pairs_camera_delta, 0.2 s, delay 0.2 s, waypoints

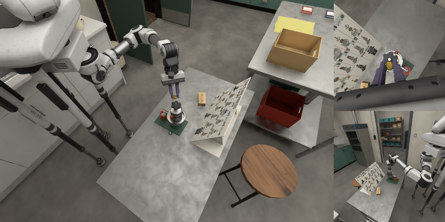R 42 -78 814, 15 88 46, -97 21 -9, 19. Base. Camera 928, -5 -54 -84

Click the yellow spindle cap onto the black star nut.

position x=+6 y=+25 z=+1 rotation rx=+0.0 ry=+0.0 rz=+0.1 grip=-9 | base forward=+0 left=-1 turn_left=+0.0
